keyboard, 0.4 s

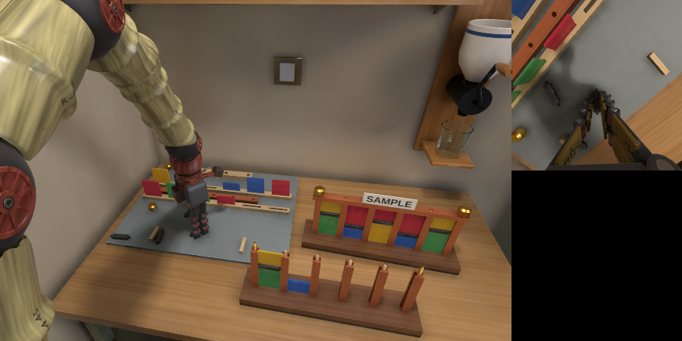R -177 642 642, 0 100 1, 59 1 -81, 14. Base. Camera 1490, -1 57 82, 100 2 0

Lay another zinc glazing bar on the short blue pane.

> r14 w1 x7
